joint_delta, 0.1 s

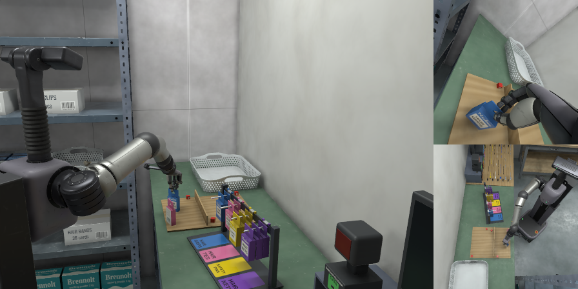R joints 109 -2 34 57 -68 -30 49, 668 26 115, 0 0 -100, 99 13 0, 7, tips 13 29 105, 20 49 106, 6 49 106, -8 33 55. Torso joints 821. Base. Camera -495 -945 721, 82 52 -26, 54 -84 1

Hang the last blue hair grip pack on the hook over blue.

R500500500500500500500493t500506499i500493499m500493499r500500500 B500500500
